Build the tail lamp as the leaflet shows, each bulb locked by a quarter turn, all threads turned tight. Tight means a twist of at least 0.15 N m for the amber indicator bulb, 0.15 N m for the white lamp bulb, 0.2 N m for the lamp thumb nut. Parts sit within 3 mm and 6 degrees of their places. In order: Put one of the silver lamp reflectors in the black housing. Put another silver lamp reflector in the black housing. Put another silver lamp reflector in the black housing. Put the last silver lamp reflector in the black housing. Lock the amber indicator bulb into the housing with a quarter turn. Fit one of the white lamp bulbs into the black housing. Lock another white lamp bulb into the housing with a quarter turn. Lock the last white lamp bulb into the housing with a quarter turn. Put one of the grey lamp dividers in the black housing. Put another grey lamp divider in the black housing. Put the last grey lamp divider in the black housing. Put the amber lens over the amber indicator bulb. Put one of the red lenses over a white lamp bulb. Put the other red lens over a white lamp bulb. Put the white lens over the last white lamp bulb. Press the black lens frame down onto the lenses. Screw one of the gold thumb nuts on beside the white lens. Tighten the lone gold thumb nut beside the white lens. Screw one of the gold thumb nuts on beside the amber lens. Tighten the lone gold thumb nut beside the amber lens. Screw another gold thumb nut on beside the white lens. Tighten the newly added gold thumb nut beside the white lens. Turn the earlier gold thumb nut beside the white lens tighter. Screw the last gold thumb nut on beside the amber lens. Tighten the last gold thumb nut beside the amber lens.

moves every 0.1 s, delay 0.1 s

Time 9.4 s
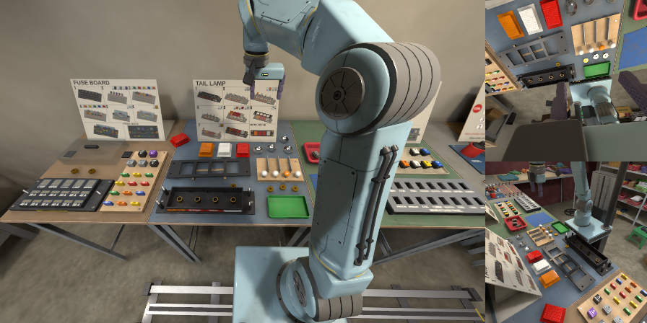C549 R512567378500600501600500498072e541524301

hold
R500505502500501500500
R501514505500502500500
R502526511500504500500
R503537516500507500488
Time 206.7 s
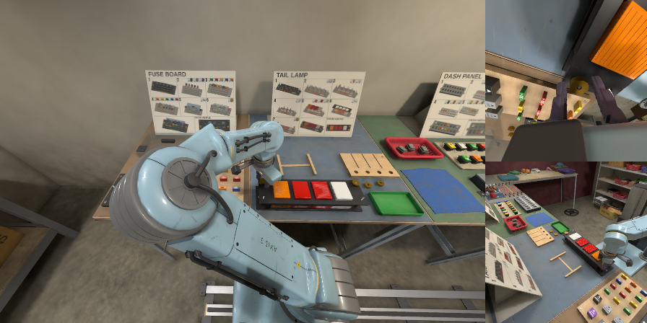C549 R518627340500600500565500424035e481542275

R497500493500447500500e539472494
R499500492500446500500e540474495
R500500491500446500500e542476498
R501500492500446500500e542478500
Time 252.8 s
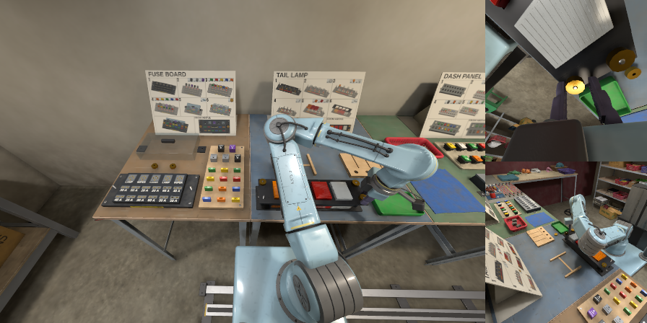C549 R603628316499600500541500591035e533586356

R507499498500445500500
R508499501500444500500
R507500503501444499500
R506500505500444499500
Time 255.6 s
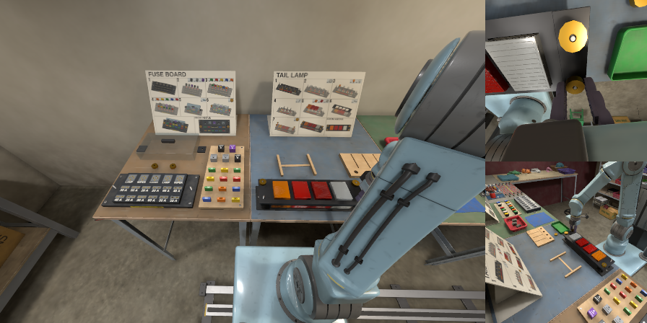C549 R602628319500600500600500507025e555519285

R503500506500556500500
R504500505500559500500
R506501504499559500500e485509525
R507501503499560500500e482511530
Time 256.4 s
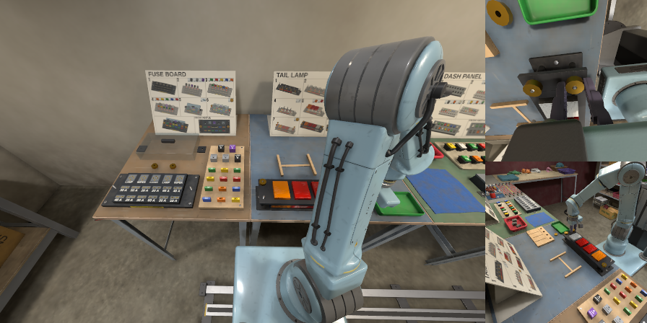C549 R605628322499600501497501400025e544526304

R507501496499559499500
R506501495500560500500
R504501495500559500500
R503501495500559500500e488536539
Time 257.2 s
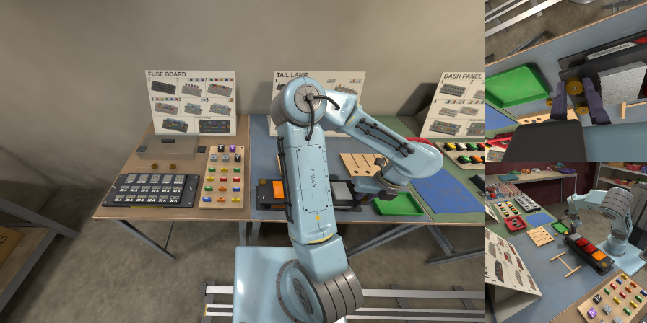C549 R607628319499600500403500524023e532552336

R498501496499560500500
R497501497499560500500
R497501498499559499500
R496501499499559499500
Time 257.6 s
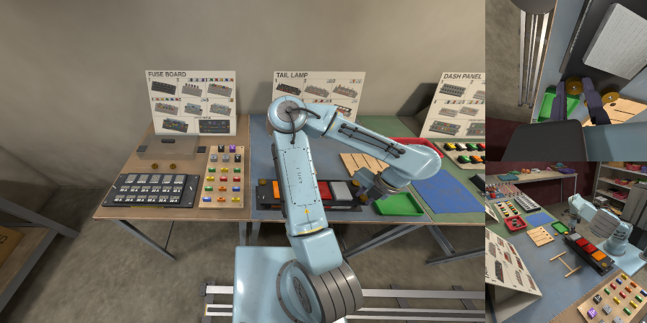C549 R606628317499600500457500590023e531568348

R496501500499560499500
R497501501499557499500
R499501501500537499500
R501501501500515499500
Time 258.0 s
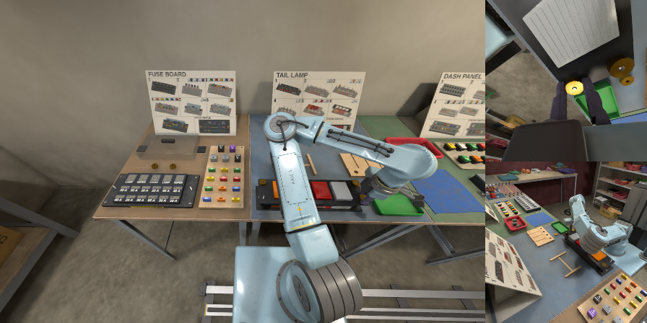C549 R603628317499600500541500591023e533586356

hold
R502501500
R502501500500500499512
R502501499500496499500
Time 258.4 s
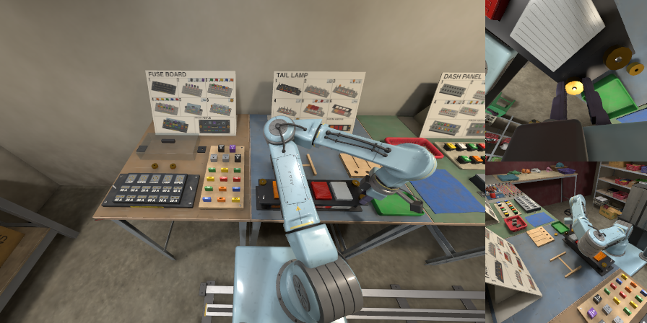C549 R603628317499600500552500585023e533588357

R502500498500489499500
R503500497500471500500
R505500496500454500500
R507500498500445499500
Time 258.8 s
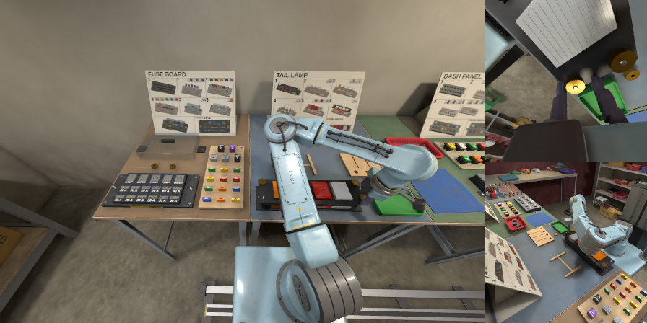C549 R604628316499600500532500595035e533584355

R508500500500443499500
R507499502500443499500
R507499504500443500500
R505499506500442500500
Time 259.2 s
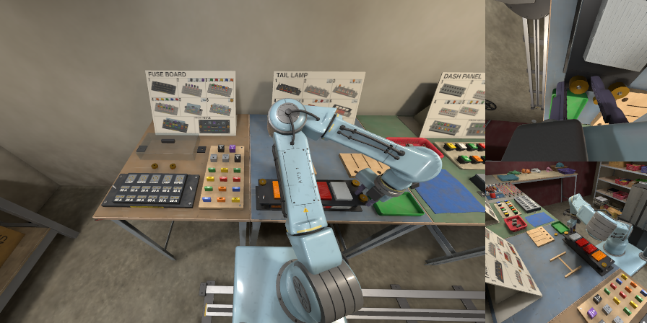C549 R607628316500600500451500587035e532567347

R505500507501444500500
R503500508501444500500
R501500508500444499500
R499499508500443499500
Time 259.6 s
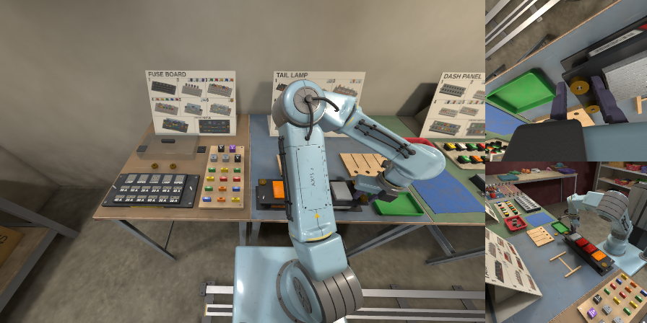C549 R609628319500600500402500519035e534550335

R497499508500443500500e508469468
R496499507500444500500e510472468
R494500506500443500500e512473465
R493500504500444500500e514475464
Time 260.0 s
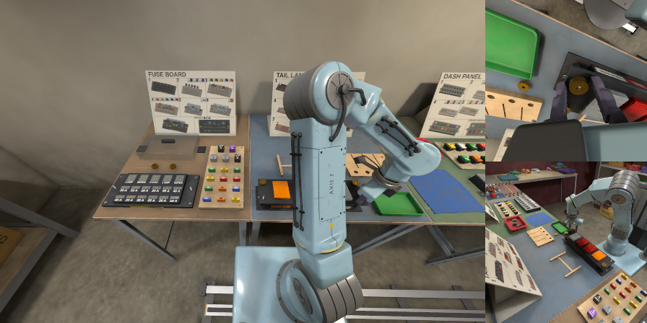C549 R608628322500600500422500437035e537537321

R493500503500445500500e515477465
R492500501500444500500e516479465
R492500499500443500500e516482466
R492499498500444500500e516486469
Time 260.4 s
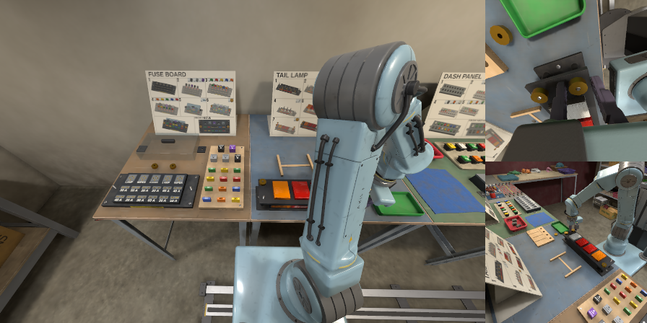C549 R605628323500600500497500400035e544526306

R493499497501444500500e515488472
R493500495501443500500
R494500494500443500500
R496500493500444500500
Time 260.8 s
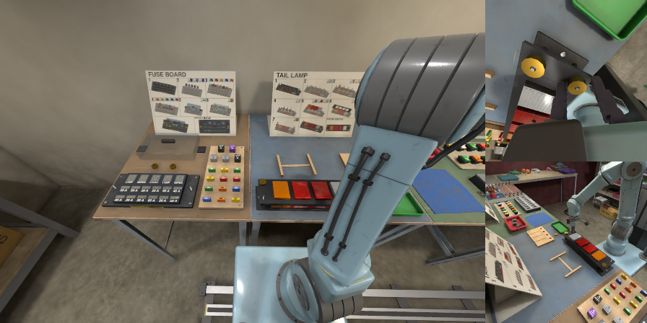C549 R602628322500600501574501433035e550521293

R498500492500446500500
R501500494500458500500
R503500497500475500479
R503500499501492500500
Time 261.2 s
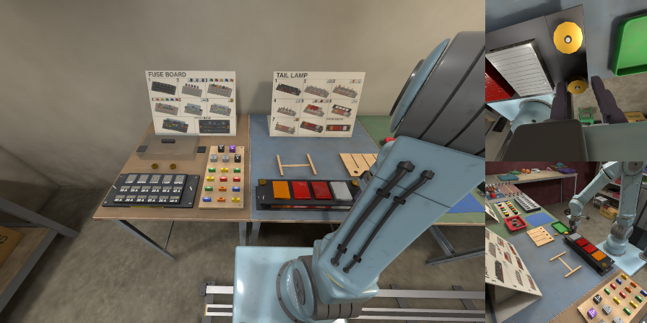C549 R601628319500600500600500504035e555519286

R502500500500507500500
R501500503500528500500
R502500505500547500500e491504513
R503500505500556500500e488505518
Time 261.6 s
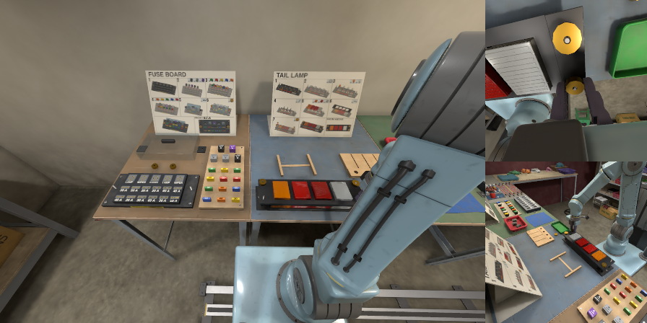C549 R602628320500600500600500494024e555519286

R504500505499559500500
R505500504499560500500
R506500503499561500500
R507500502499560500500e482513530
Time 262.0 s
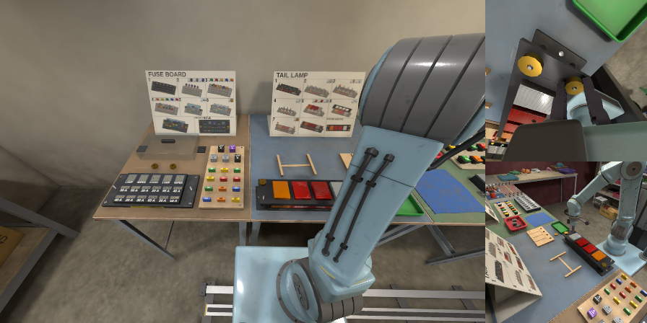C549 R603628322500600500561500420023e550521294

R507500501499560500500e480516535
R507500499499560500500e480519537
R507500498499559500500e481523539
R507500497499560500500
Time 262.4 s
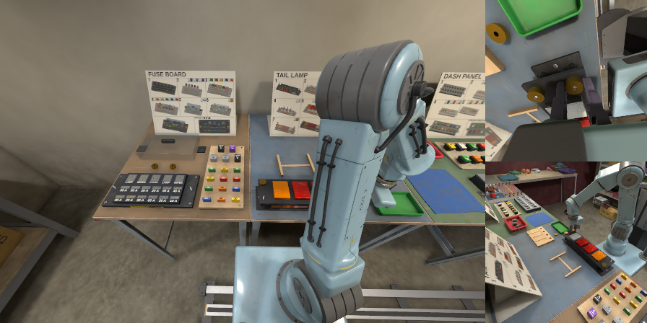C549 R605628322500600500477500403023e542527308

R506500496499559499500
R505500495499560499500
R504500494499560500500
R503500493499560500500
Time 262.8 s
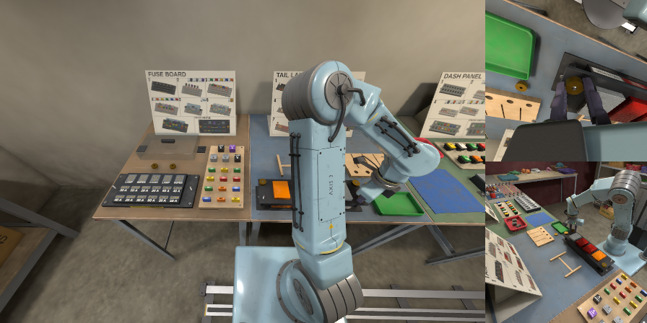C549 R607628321500600500410500456023e535539324

R502500493499560500500
R500500494500560500500
R499500494500561499500
R498500495499560500500e498545531
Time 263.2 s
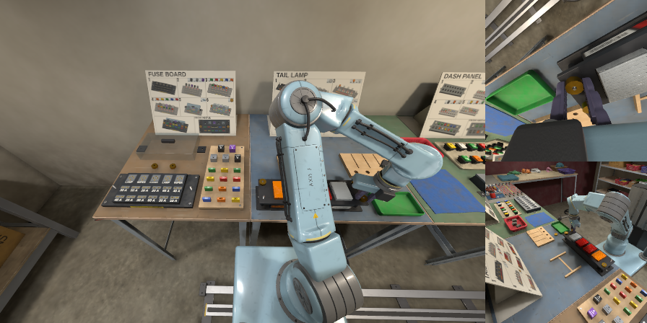C549 R607628318499600500409499542023e532555339

R497500496499561500500
R496500497499561499500
R495500498499561499500
R495500500500561500500
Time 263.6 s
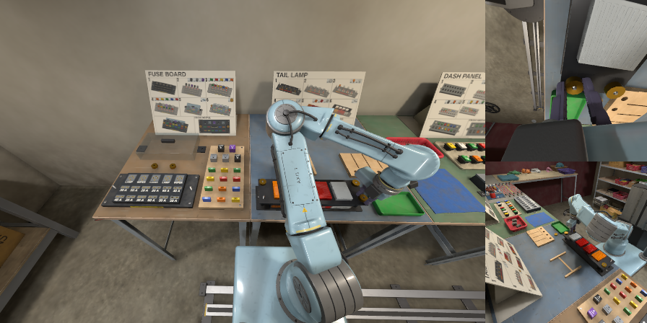C549 R605628317499600500475500597023e531573350

R496500501500559500500
R498500502500541499500
R499500502500518499500
hold
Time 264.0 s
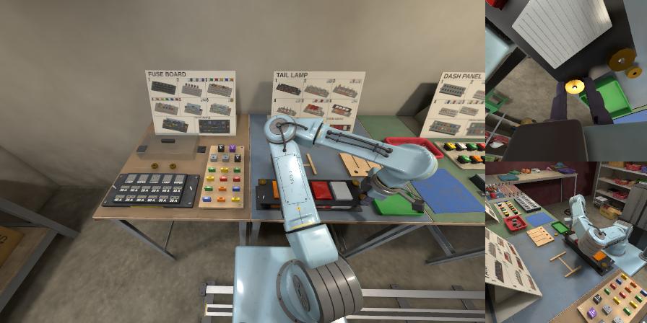C549 R603628316500600500549500587025e533588357

R500501502500502500500
R500501502500501500510
hold
hold
hold
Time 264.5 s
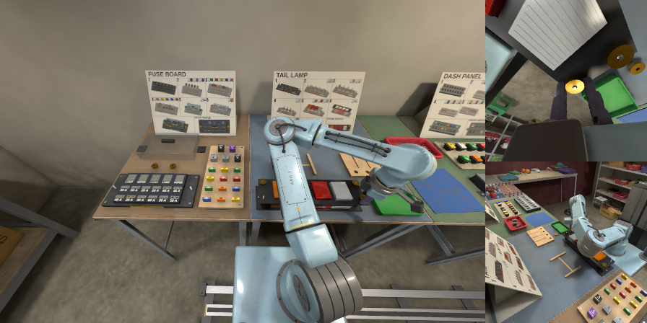C549 R603628317500600500552500585025e533589357

hold
R501500502
hold
R500494500
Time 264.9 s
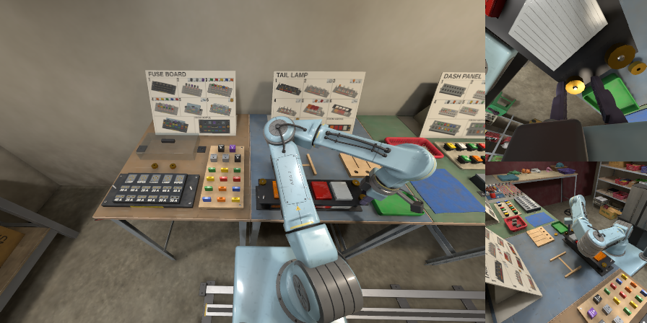C549 R603628316499600499552501585035e533589357

R499486499
R499479501501490500500
R501477506500476500500
R502483510500463500500
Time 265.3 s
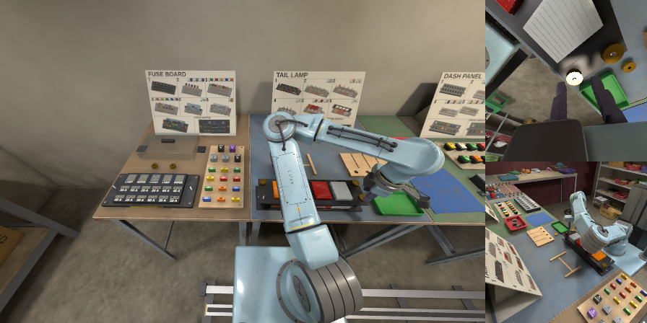C549 R603622317499600500543500590035e532583355

R503493512500455500500
R503499512500453499500
R503500513501452499500
R503500513501452500500
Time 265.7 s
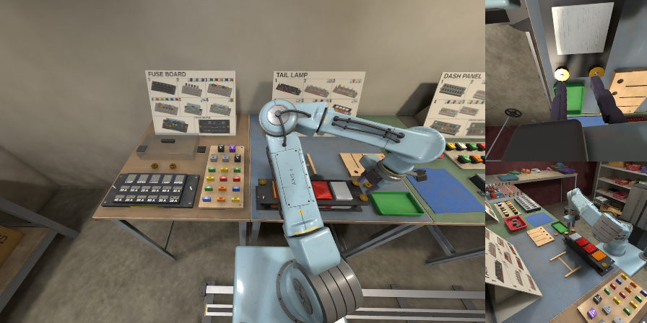C549 R604619322500600499477501597035e527569347

R504500513500452500500
R503500513500452500500
R503499513500452500500
R503499512501452500500
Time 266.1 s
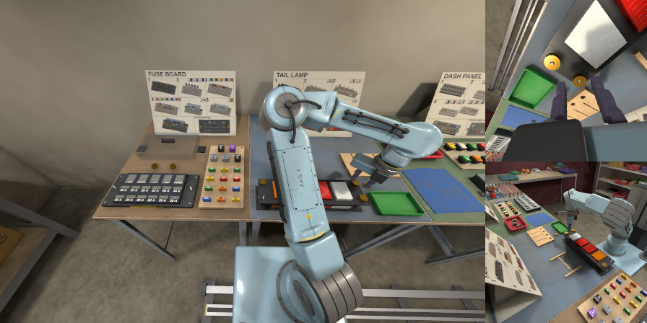C549 R606619328500600500418500557035e526556338

R503500513501451500500
R503500513500452500500
R503500513500452499500
R503503512501453500500
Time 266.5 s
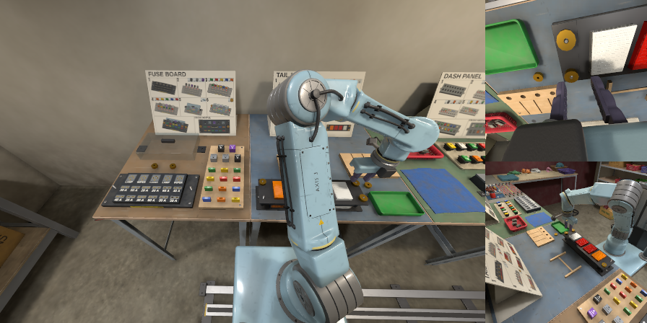C549 R607619333500600500401500486035e529543328

R503507512501456500500
R502513508500470500500
R500518503500487500500
R499518499500497500500
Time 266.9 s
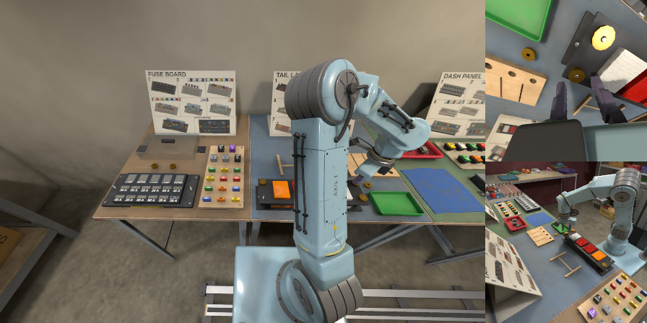C549 R608623337500600500422500437035e536536321

R497514498500500500479
R497507498
R499503499
hold
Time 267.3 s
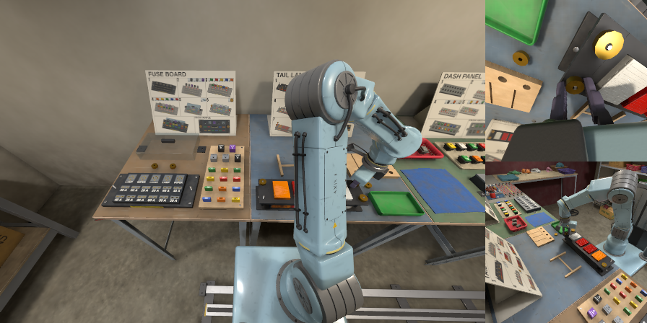C549 R607628337500600500423500436025e537538323

hold
hold
R501500500500501500500
R502500499500518500500
R503500497500539500500
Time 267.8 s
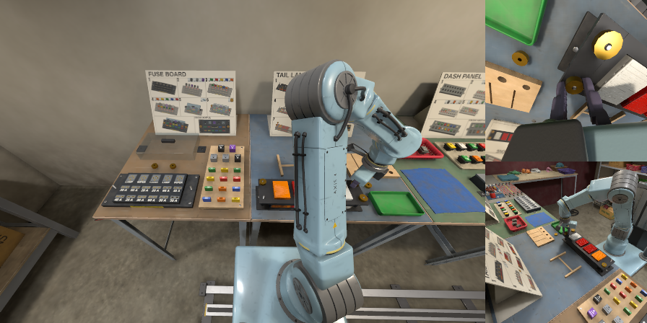C549 R607628337500600500423500437023e537538323

R503500496500549500500e486527528
R502500495499552500500
R501500495499552500500
R500500495499553500500
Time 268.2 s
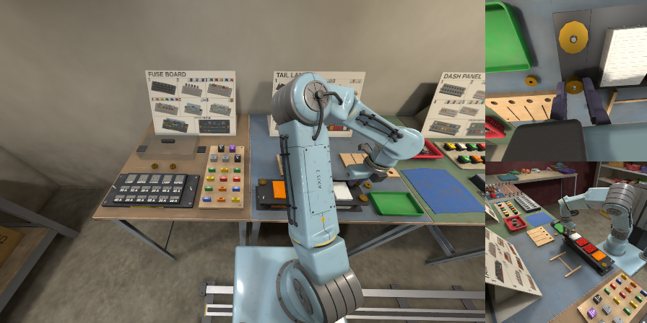C549 R608628335500600500400500497023e532548333

R499500495500554500500
R498500496500553500500
R497500497500552500500
R496500498499552500500
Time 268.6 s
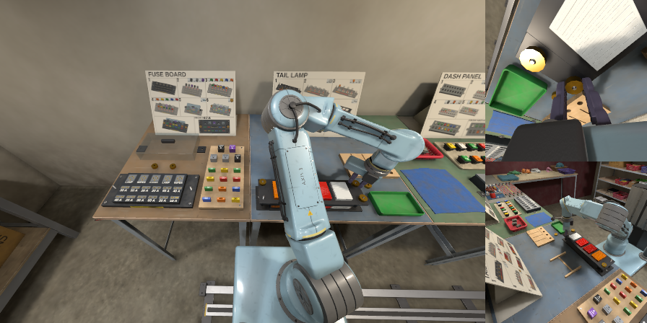C549 R607628333500600500428500569023e528562343

R495500499499553500500
R495500500500552500500
R497500501500536500500
R499500501500514500500
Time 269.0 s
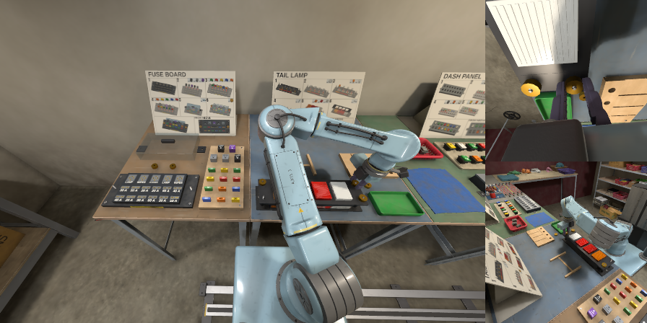C549 R605628332500600500497500600023e526577351

hold
hold
R498500502500524500500
R496500502500542500500
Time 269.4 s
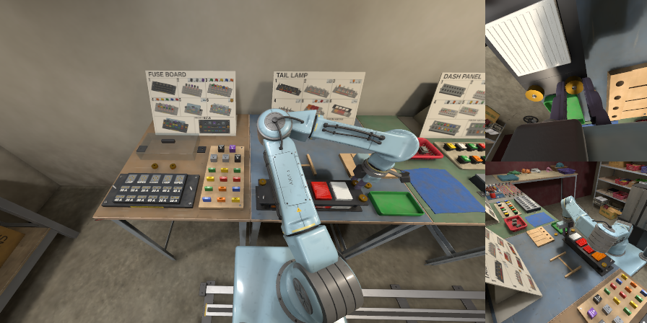C549 R605628332500600500508500600023e526579352

R497500503500531500500
R499500502501513499500
hold
hold
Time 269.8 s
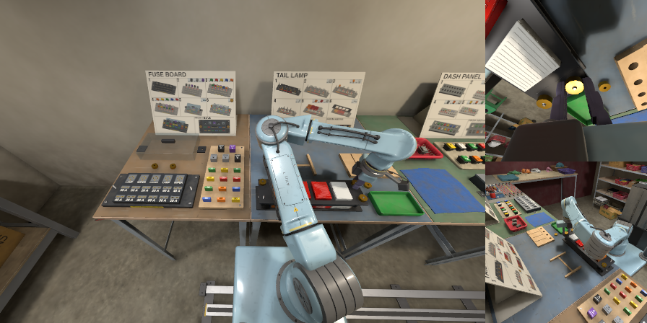C549 R604628332500600500545500589024e526587355

R500500502500502500511
hold
hold
hold
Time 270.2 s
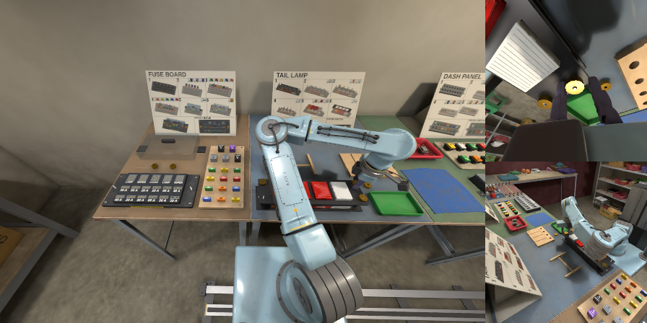C549 R604628332500600499546501589035e526587355

R500499502
R499491500501500500500
R499482499501498500500
R503472501501487500500
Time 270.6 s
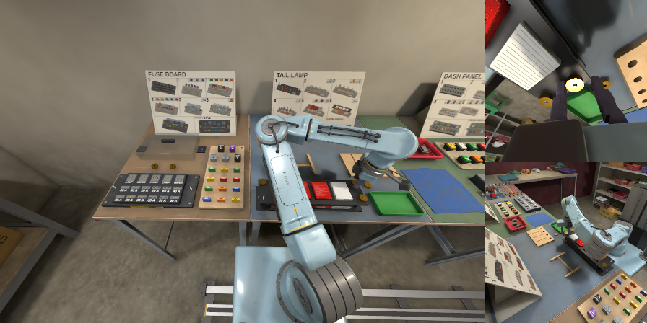C549 R603626331500600500546500589035e525586354

R508469504500474500500
R513480506500461500500
R516495508500452500500
R517503509500448500500
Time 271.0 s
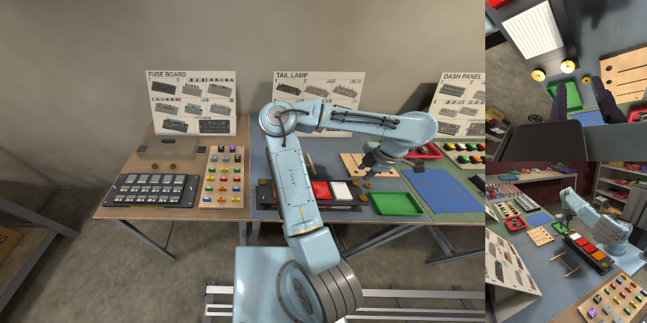C549 R607616333500600500503500600035e526571348

R516505508500447500500
R516505509501448499500
R517505509501448499500
R517505509500448500500
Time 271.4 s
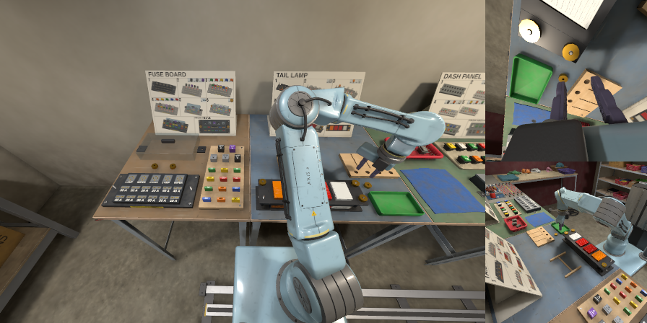C549 R615618337500600500430500572035e533557341

R517505509500447500500
R517505508501447500500
R517505508501448500500
R517505509500447500500
